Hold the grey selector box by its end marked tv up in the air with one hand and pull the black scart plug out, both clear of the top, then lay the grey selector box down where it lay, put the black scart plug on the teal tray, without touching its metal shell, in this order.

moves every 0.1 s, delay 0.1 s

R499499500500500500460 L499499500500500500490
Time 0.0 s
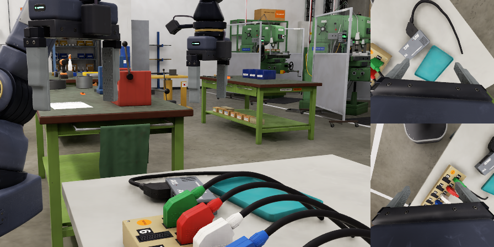C510 R468521388500600500552500585110e390451377 L515529476500600500552500585110e440452491

R499502505503501497460 L498500497500501500500
R501506514507502493460 L497502494500503500500
R503510522511503489500 L496504489500506500500
R504511526513504488500 L495506485500508500500
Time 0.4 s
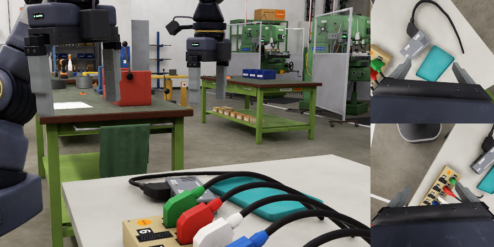C510 R468522391506600506553492584106e389451376 L514529474500600500555500584100e440452491

R504512528514504487460 L494508481500509500500
R504511527514504486466 L494509479500510499500
R504511527514504486500 L494510479500511499500
R504510527514504486500 L494510479500511500500
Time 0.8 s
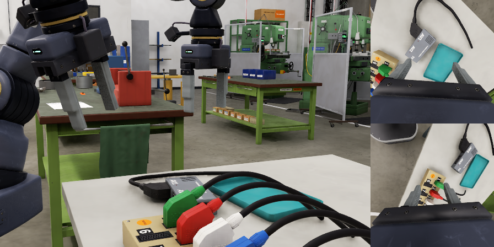C510 R470528403525594524554466577050e383449373 L513533467500600500565500576100e441452490

R503510527513504487500 L494509479500511500500
R503510527514504487500 L494509479500511500500
R504510527514504486500 L493510479500511500500
R504510527514504486500 L494512479500511500500
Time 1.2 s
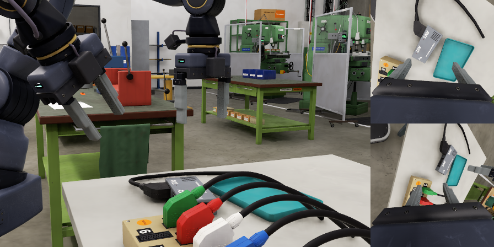C510 R472532414543581540550442565050e381448370 L510537458500600500577500564100e443453488

R503510527514504486500 L494513480500511500500
R503510526514503487500 L495514482500511500500
R503510526513503487500 L495516483500511499500
R504510525514504487500 L496517485500511499500
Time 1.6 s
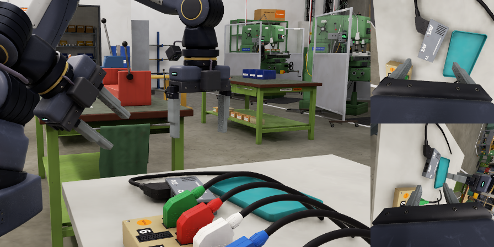C510 R474537425559563551540422549050e386453361 L509543450500600501586500551100e446454486

R503508525514504486500 L495519487499511500500
R503507524514504486500 L496520489499511500500
R503506526514504486500 L497521492500511500500
R503507526515504486500 L498521494500511500500
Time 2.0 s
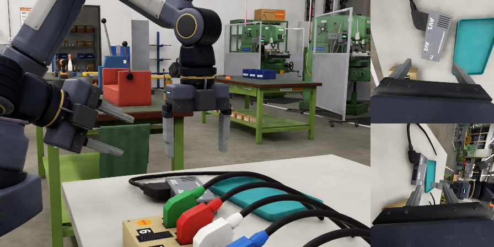C510 R476541436572540557526409531050e403472344 L507552445500600500593500537100e450455484

R503507525514504486500 L498521496500509500500
R502508525514504486500 L498520498500507500500
R501507523513504487500 L498516499
R501507520512504488500 L499512500
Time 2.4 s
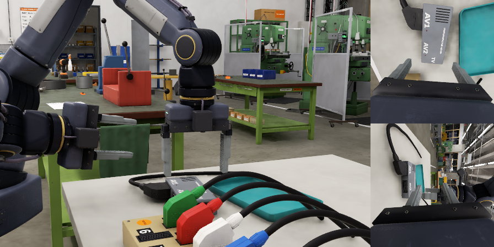C510 R477544446580514558509401510050e420500341 L507561443500600500597500525100e454458482

R500505514509502492500 L499507500
R499502507504501496500
hold
L498498499500501499500
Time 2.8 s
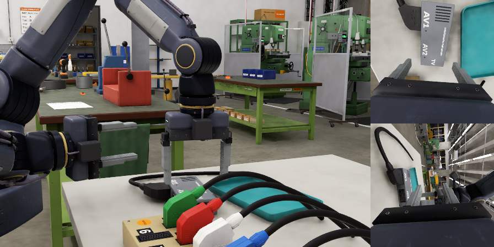C510 R478546451583500556500400500050e428517346 L507564443500600500597500525100e456459481

hold
L499499500500500500500
hold
L499499500
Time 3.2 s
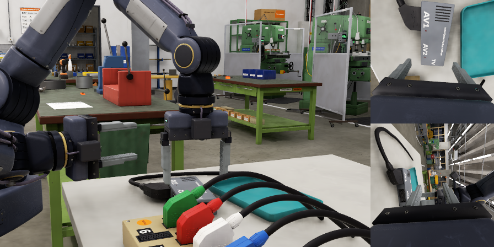C510 R478546451583500556500400500050e428517346 L507564443500600500597500525100e456459481

R498499499
R497499499
hold
hold
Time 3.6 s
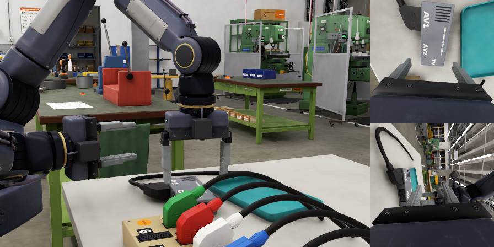C510 R477546451583500556500400500050e428517346 L507563443500600500597500525100e456459481

R499499500 L499501500500500500494
L499508500
L499517500
L500525501
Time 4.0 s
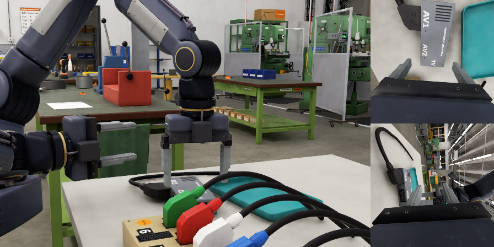C510 R477546451583500556500400500050e428517346 L507566443500600500597500525095e457460481

L500530501
L500525501
L499517500500501499500
L499508500
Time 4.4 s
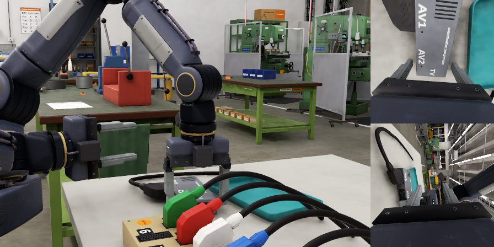C510 R478546451583500556500400500050e428517346 L508577444500600500597500525094e462464479

L499502500
hold
L499499500500500500460
L499499500500500500460
L499499499500500500460
hold
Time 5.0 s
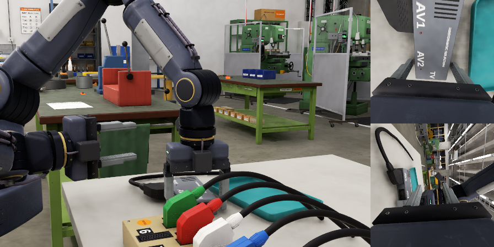C510 R477546451583500556500400500050e428517346 L508578444500600500597500524094e463465478

L499499500500500500460
L499499500500500500460
L499499500500500500490
L499499500500500500490
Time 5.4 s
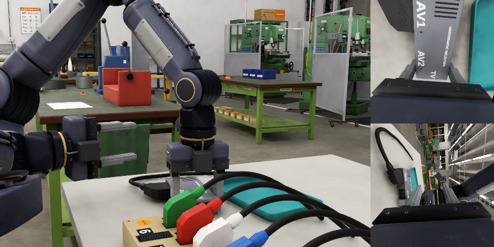C510 R477546451583500556500400500050e428517346 L508578444500600500597500524071e463465478

L499499500500500500490
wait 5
L498499500
L497498500
hold
hold
hold
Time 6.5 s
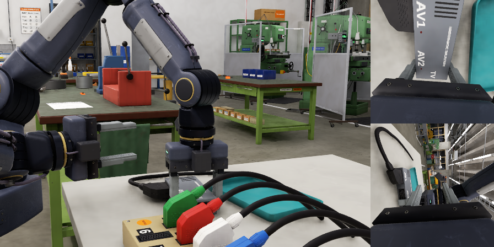C510 R477546451583500556500400500050e428517346 L507578444500600500597500524071e463465479

L499491499
L499483500500499500500
L499472500500495499500
L499466500500491500500
L501462500501488500500
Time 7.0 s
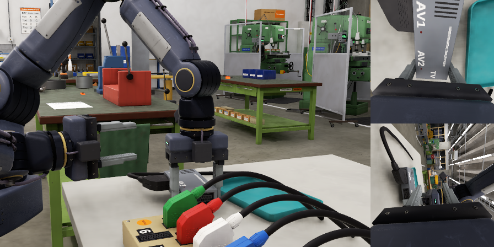C510 R478546451583500556500400500050e428517346 L508572444500600499596500527071e460462480

L503462501501486500500
L505463502501485500500
L507466504500485501500
L507473504500488501500
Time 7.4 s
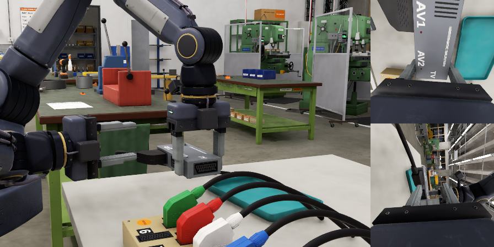C510 R477546451583500556500400500050e428517346 L509557444501600500589499545071e453457482

L506482503500492500500
L503490501501496500500
L500495500501498500500
hold
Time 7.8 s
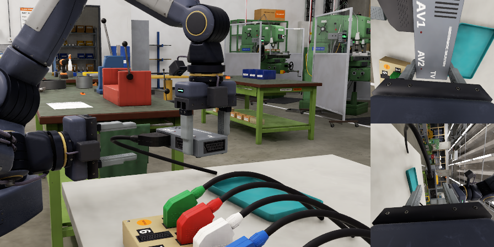C510 R478546451583500556500400500050e428517346 L512549446500600500583500556071e451456482

hold
hold
R506499504500499500497
R515499510501499499500
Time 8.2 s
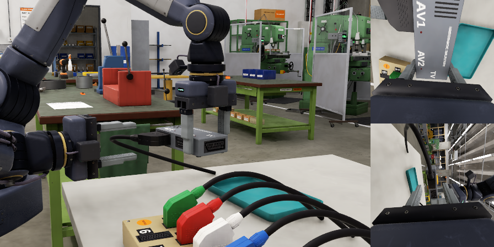C510 R478546451583500556500400500050e428517346 L512549446501600500582500557071e451456482

R523500515
R525500517
R520500514
R514500509
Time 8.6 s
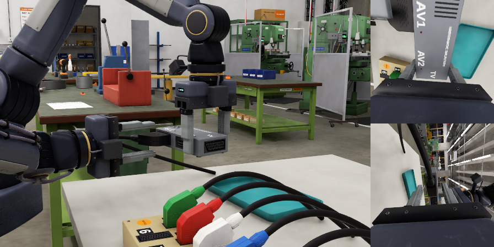C510 R487546457582499557499400499047e430518351 L512549446501600500582500557071e451456482

R507500504
hold
hold
R498499500500500499460
R499499500500500499460
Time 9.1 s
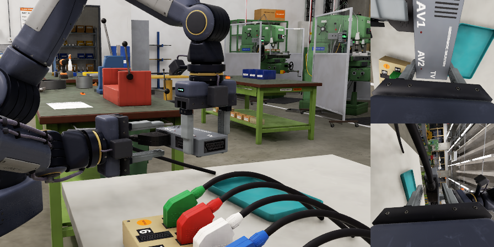C510 R490546459582499557499400499047e432519354 L512549446501600500582500557071e451456482

R499499500500500500460
R499499499500500500461
hold
hold
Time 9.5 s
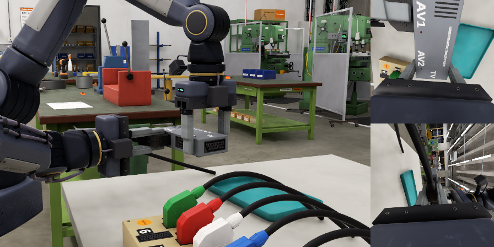C510 R490546459582499557499400499020e432519354 L512549446501600500582500557071e451456482

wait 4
R495499498
R492499495500501501500
R489499494499502501500
R488499493 L501498502501502500500
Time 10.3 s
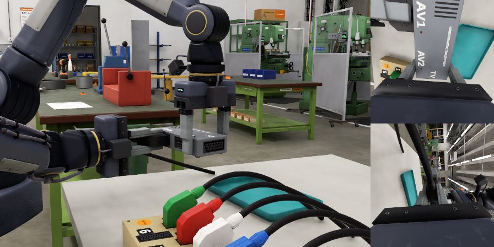C510 R490546459582499557499400499019e431519353 L511549445500600500582500558071e451456482

R490500495500497500500
R492500496500492500500
R492500496500490500500
R492499496500491500500
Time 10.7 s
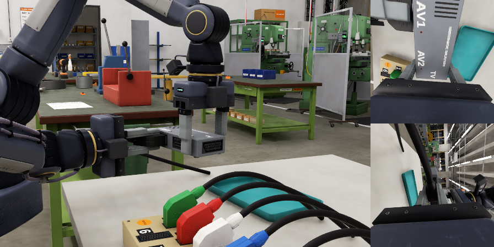C510 R488546457580500559500400500019e430518350 L511549445499600499580502560071e451456482

R491499496500497500500
R490500497500504500500
R491500497500507500500
R495499498500508500500
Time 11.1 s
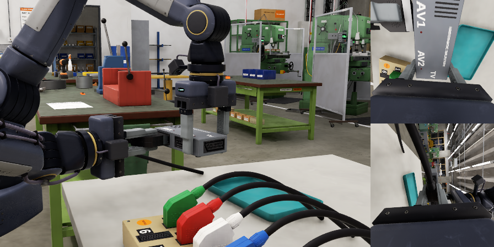C510 R486546456578500563500400500019e429518347 L512549446500600500582500557071e451456482

hold
hold
hold
L495507498500504500500
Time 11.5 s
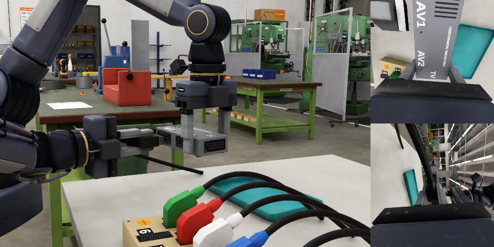C510 R485546456582500557500400500019e430517350 L512549446500600500583500556071e451456482

L492517496500509499500
L490527496500514499500
L491532496500517500500
L493536497500518500500
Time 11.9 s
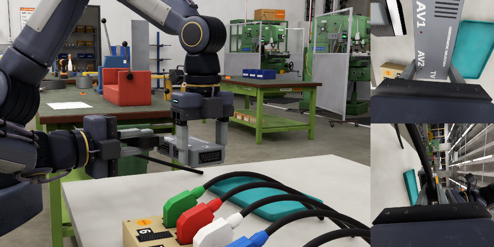C510 R485546456582500557500400500019e430517350 L510556445501600500589499546071e453457482

L495537498500517500500
L496533499500510500500
L497528499501504500500
L498521500
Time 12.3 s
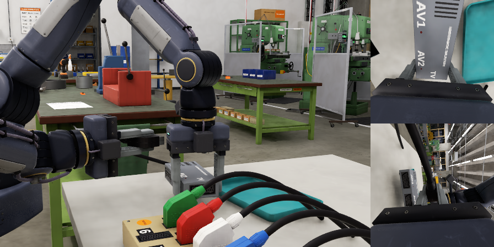C510 R485546456582500557500400500019e430517350 L508571444500600499597500525071e459462480

L499514500500500499523
L499507500
hold
hold
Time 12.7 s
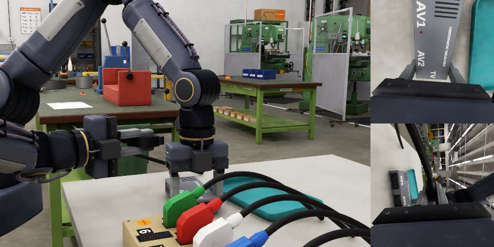C510 R485546456582500557500400500019e430517350 L508578444501600500597499525074e463465478

hold
hold
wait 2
L499489500
L499478500
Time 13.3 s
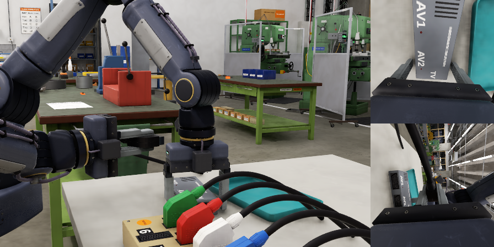C510 R485546456582500557500400500019e430517350 L508578444501600500597499525094e463465478

L499467500501502500500
L499464500501506500478
L499464500502511499500
L499466500504516499500
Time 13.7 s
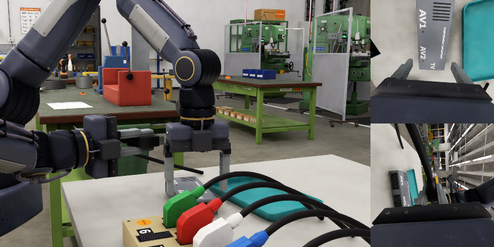C510 R485546456582500557500400500019e430517350 L508567444501600500598499521094e457460480

L499466500505518499500
L500467501504518499500
L500466501504518498500
L499467501504518498500
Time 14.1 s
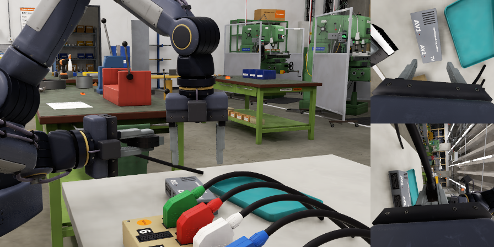C510 R485546456582500557500400500019e430517350 L508553444503600505600497497072e452456483

L497467500504519498500
L495468502504518499500
L488470503505518499500
L482474505505519498500
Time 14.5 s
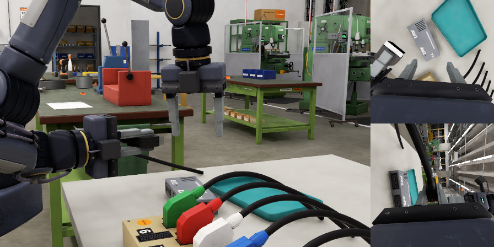C510 R485546456582500557500400500019e430517350 L508540445508599509596495471072e446453485

L476482506504519498500
L472489507504518499500
L469496508504518499500
L468500508504518499500
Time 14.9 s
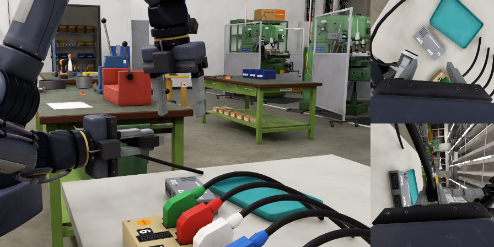C510 R485546456582500557500400500019e430517350 L499532447513598513584496446072e436450489

L468501508504518498500
L469501507504517499500
L472502506504516499500
L477502506503514499500
